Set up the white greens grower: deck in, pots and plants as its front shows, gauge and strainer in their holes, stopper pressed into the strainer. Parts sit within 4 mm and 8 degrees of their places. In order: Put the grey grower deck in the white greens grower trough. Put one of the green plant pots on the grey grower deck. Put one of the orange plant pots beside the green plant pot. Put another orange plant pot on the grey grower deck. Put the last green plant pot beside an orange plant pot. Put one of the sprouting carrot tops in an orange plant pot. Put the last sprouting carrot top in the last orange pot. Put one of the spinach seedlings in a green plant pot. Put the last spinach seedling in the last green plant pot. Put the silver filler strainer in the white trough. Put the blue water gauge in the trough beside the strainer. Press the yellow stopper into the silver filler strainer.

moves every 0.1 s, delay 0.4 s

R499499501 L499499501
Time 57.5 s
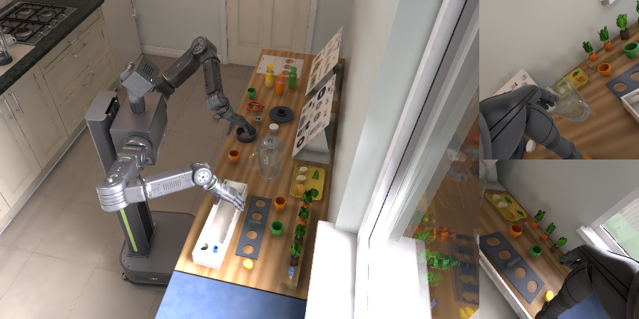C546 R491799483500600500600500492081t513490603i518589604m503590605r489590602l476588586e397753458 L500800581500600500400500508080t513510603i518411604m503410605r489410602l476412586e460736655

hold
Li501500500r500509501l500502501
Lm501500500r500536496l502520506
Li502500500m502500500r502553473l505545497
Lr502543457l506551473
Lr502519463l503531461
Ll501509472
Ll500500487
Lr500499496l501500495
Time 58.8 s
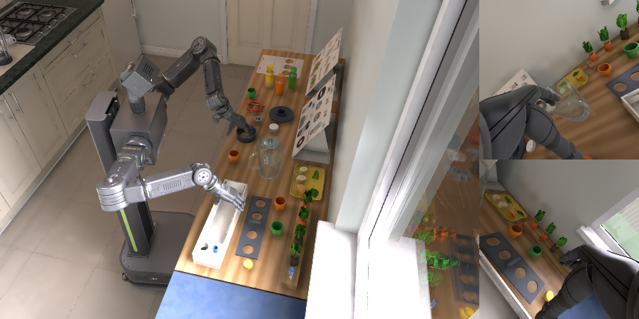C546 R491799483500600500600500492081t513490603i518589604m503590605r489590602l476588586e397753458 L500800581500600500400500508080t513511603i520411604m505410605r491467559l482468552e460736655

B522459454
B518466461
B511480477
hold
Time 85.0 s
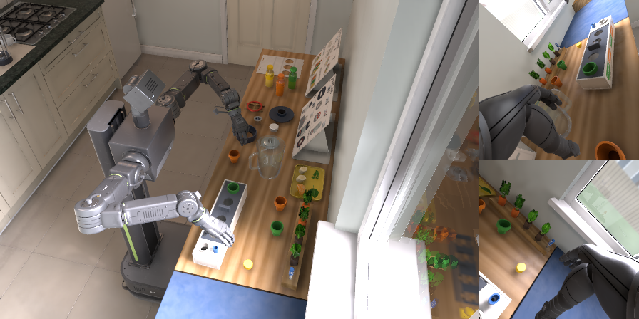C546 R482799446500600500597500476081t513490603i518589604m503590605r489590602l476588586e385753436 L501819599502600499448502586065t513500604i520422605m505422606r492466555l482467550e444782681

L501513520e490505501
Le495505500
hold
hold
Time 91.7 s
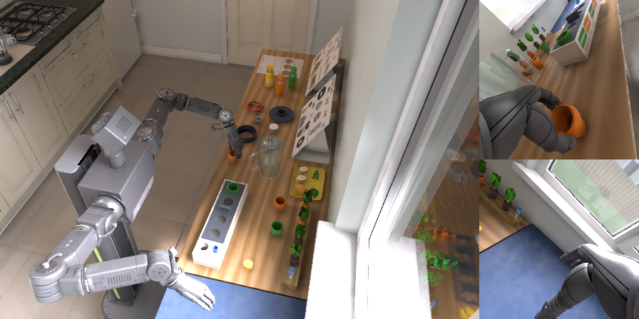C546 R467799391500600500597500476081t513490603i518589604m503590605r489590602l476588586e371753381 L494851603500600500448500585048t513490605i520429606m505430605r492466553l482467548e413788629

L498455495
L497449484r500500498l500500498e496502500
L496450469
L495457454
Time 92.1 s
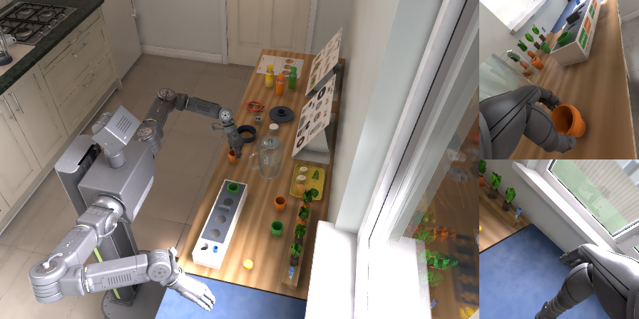C546 R467799391500600500597500476081t513490603i518589604m503590605r489590602l476588586e371753381 L494848603500600500448500585047t513490604i520430605m505431605r492466551l482466546e412788630

L494466443r500499499l500499499
L493475436
L493484432
L492491430499501500500
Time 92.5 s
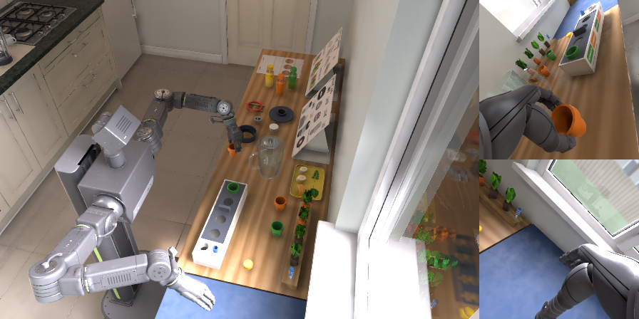C546 R467799391500600500597500476081t513490603i518589604m503590605r489590602l476588586e371753381 L493831595500600501448500585047t513490604i520430605m505431605r492466549l482466544e411788630

L492496429r500499499
L492498429
L493499429
L493500428
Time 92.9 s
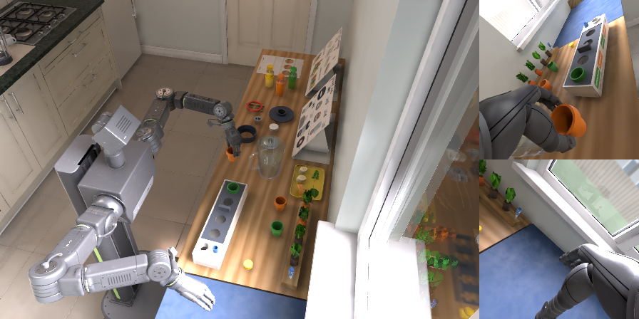C546 R467799390500600500597500476081t513490603i518589604m503590605r489590602l476588586e371753381 L492825576500600501448499585047t513490604i520430605m505431605r492465548l482465543e417786629

L492500428
L492501430e554488474
L492502433e553486471
L494507444
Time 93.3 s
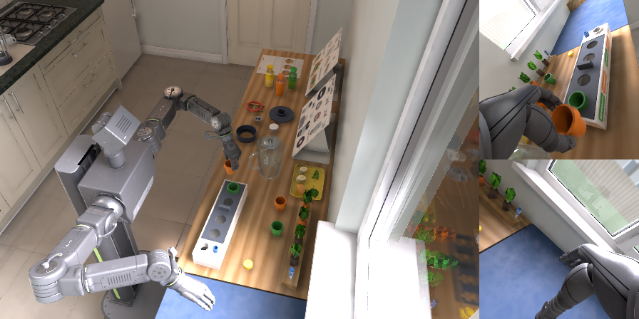C546 R467799390500600500597500476081t513490603i518589604m503590605r489590602l476588586e371753381 L490824553500600501448499586047t513490604i520430605m505431605r492464547l482465543e430782626

L495514462
L497516480
L498512492
hold
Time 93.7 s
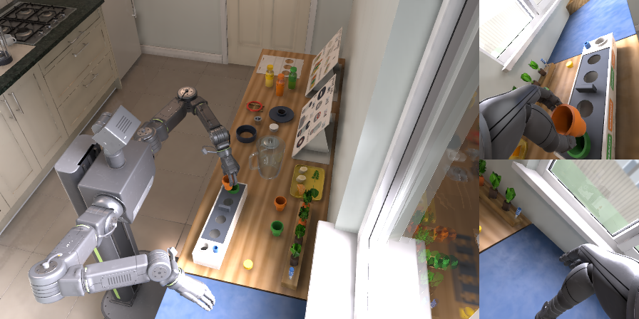C546 R467799390500600500597500476081t513490603i518589604m503590605r489590602l476588586e371753381 L488825531500600501449499586047t513490604i520430605m505431605r492464547l482465543e447778617

hold
hold
hold
hold
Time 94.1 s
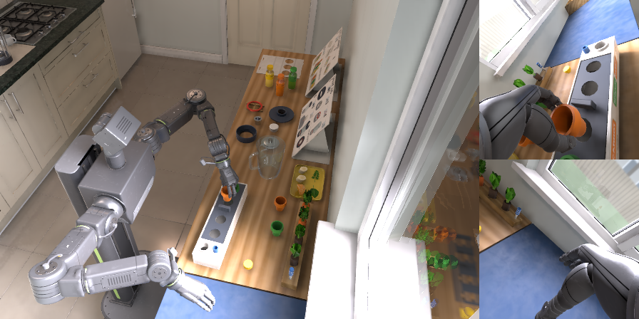C546 R467799390500600500597500476081t513490603i518589604m503590605r489590602l476588586e370753381 L488829523500600501449500586047t513490604i520430605m505431605r492464547l482465543e452779614

hold
L499499502
hold
L500499502
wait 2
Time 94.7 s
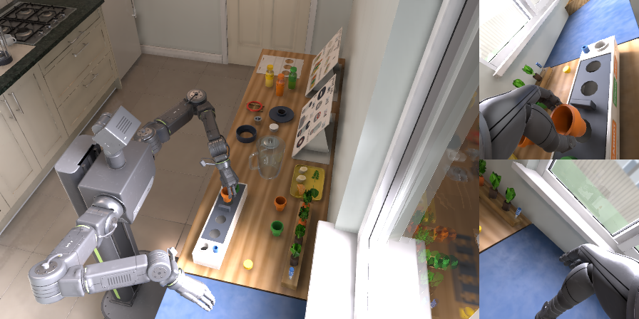C546 R467799390500600500597500476081t513490603i518589604m503590605r489590602l476588586e370753381 L488829523500600500449500586047t513490604i520430605m505431605r492464547l482465543e452779614

hold
L499508500500500499500
L499516500501500497500
L499524500
L499526500
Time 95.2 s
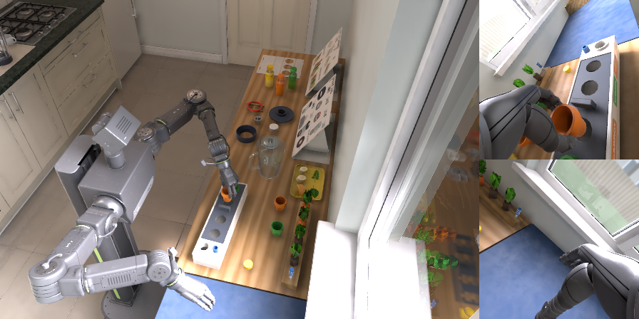C546 R467799390500600500597500476081t513490603i518589604m503590605r489590602l476588586e370753381 L488829524500600500449500586047t513490604i520430605m505431605r492464547l482465543e452779614

L499525500
L499522500
L499517500
L499514501t501489499i499505500m500505499
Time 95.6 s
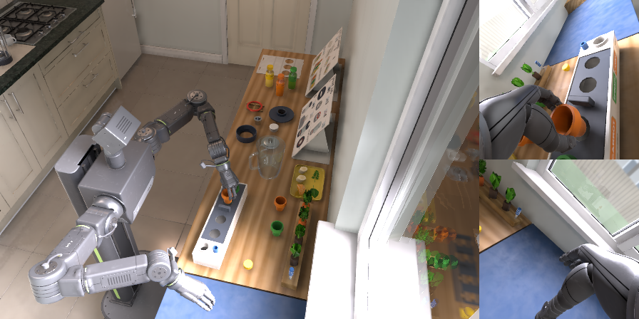C546 R467799390500600500597500476081t513490603i518589604m503590605r489590602l476588586e370753381 L488835523502600501449500586047t513490604i520430605m505431605r492464547l482465543e452781614

L499509501t500496500i500502500m500502500
L499506501t500501500i500499500m500499500
Lt500501500i500499500m500499500
Lt500501500i500498500m500498500
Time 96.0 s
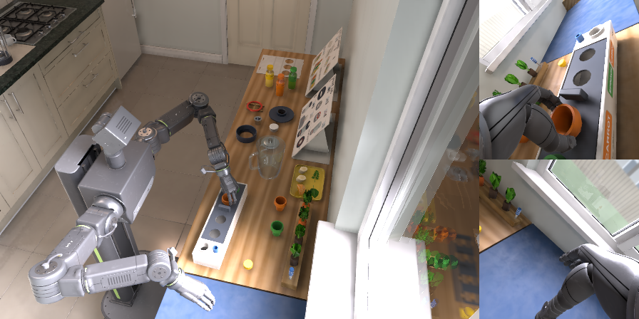C546 R467799390500600500597500476081t513490603i518589604m503590605r489590602l476588586e370753381 L488842523503600501449500586047t513490604i520430605m505431605r492464547l482465543e453783613

Lt500502500i500498500m500497500
Lt500506500i500494500m500494500r500500501l500500501
Lt500508500i500493500m500493500r500501504l500501503
Li500493500m500493500r500501503l500501502
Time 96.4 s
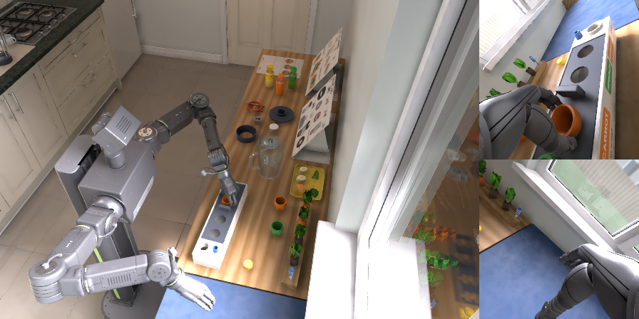C546 R467799390500600500597500476081t513490603i518589604m503590605r489590602l476588586e370753381 L488843523503600501449500586051t513492604i520428605m505429605r492464547l482465543e453784613

L499499500t500505500i499498500r500501506l501501504
L499491500i499502500m500496500r500501504
L502481500500499500500t500501500i500501500m500496500r500501504l500501503
L517475501500495500500t500499500m500499500
L534475502500491500500t500498500m500502500l500500502e509489492
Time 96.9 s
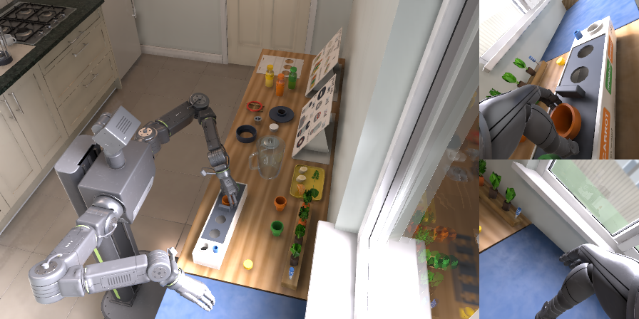C546 R467799390500600500597500476081t513490603i518589604m503590605r489590602l476588586e370753381 L488844523503600501449500586065t513500604i520420605m505423605r492465551l482466546e453784613

L551483503500487500500e516490485
L562490504499484500500e519492482
L568496504499482500500e522494478
L570498504499482500500
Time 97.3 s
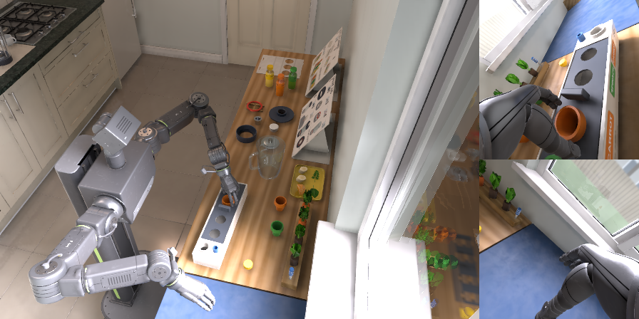C546 R467799390500600500597500476081t513490603i518589604m503590605r489590602l476588586e370753381 L491838524503600501446500584067t513501604i520422605m505419605r492467555l482467549e454782612

L570502504499482500500
L569505505500481500500
L567510505500482500500
L563513505500483500500
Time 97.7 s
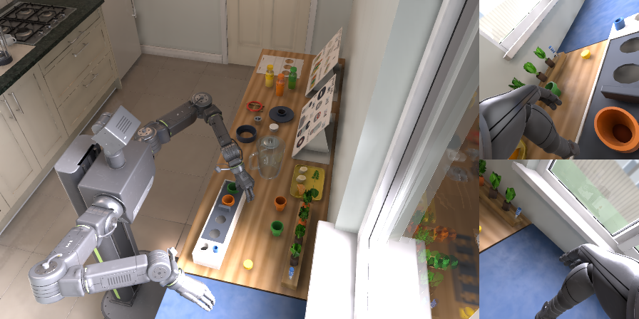C546 R467799390500600500597500476081t513490603i518589604m503590605r489590602l476588586e370753381 L511835525501600501433500574065t513499604i520422605m505422605r492467555l482467550e461779606

L551514504499486499500
L539512503499489499500
L523508503500493499500
L511504502500496499500
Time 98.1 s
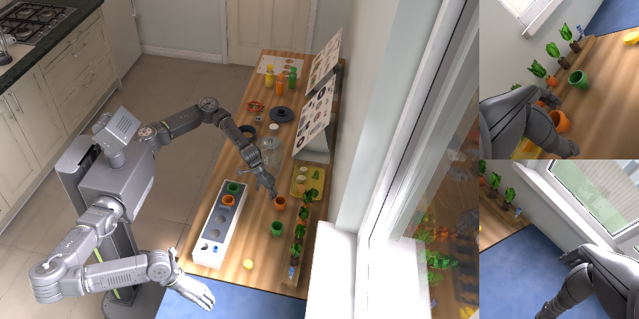C546 R467799390500600500597500476081t513490603i518589604m503590605r489590602l476588586e370753381 L533837526500600501419499559065t513499604i520422605m505422605r492467555l482467550e469780596

hold
hold
hold
L499509500t500498500i500503500m500503500e502501497
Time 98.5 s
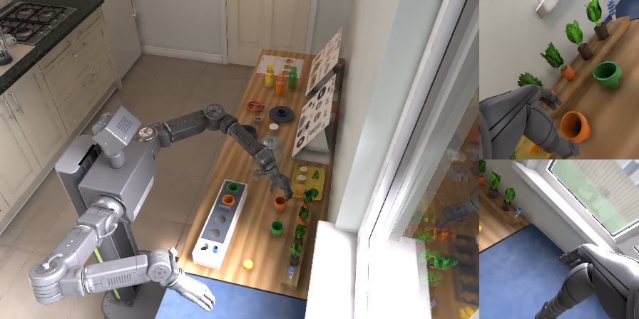C546 R467799390500600500597500476081t513490603i518589604m503590605r489590602l476588586e370753381 L546841527499600500413499549065t513499604i520422605m505422605r492467555l482467550e473783590

L500519500t500496500i500502500m500502500e502505495
L500526500500500499500t500491500i500505500m500504500r500499498l500500498
L500526500t500497500i500502500m500502500r499500500l500500499
L499519500t500494500i500505500m500505500r500500499
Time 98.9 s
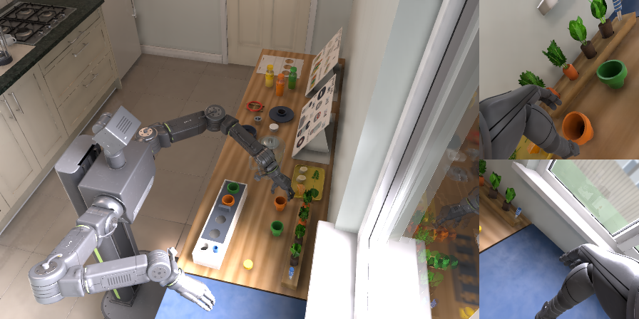C546 R467799390500600500597500476081t513490603i518589604m503590605r489590602l476588586e370753381 L546841527500600500412500548065t513499604i520422605m505422605r492467555l482467550e473783590

L499511501t500497500i500504500r500500501l500500501
L498505501t500496500i500505500m500505500
Lt500501500i500501500m500502500
L499502501t500495500i500502500
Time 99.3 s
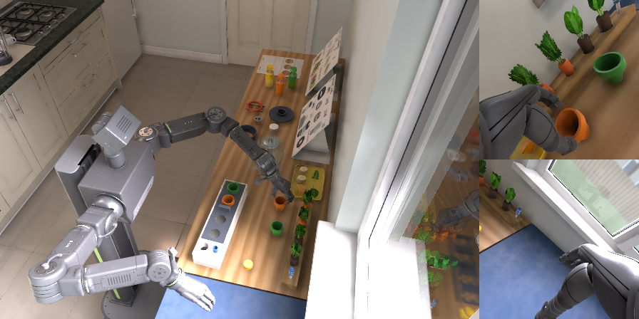C546 R467799390500600500597500476081t513490603i518589604m503590605r489590602l476588586e370753380 L547849527501600500412500548055t513493605i520426605m505426605r492466555l482467549e473786588

Lt500489499i499505500m500504500r500500498l500500498
Lt501485498i499507500m500506499l501500498
Lr500500497
Lt501486499i499508500m500507499l501499498
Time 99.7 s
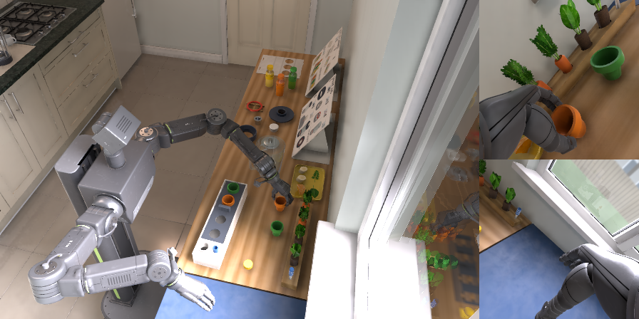C546 R467799390500600500597500476081t513490603i518589604m503590605r489590602l476588586e370753380 L546851527501600500412501548051t513492604i520429605m505429605r492466555l482467550e473786588

Lr500500498
L499494500r500500498l500500498
L499484501r500500498l500500498
L497469499
L494454497t501486498r500500498l500500498
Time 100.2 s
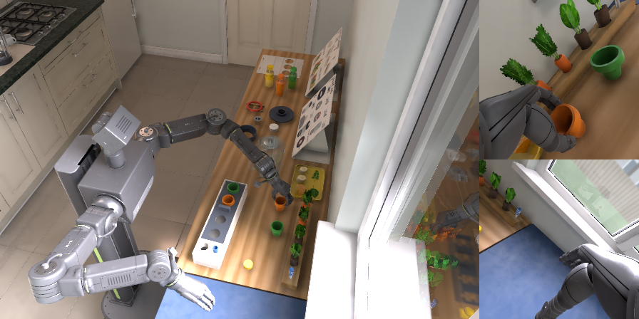C546 R467799390500600500597500476081t513490603i518589604m503590605r489590602l476588586e370753380 L546851527501600500412501548047t513490604i520430605m505430605r492466552l483466547e473786588

L484449491500501500500e495476508
L470451483500503500500
L456460474500505500500r500499499l500499499
L447469468500506500500
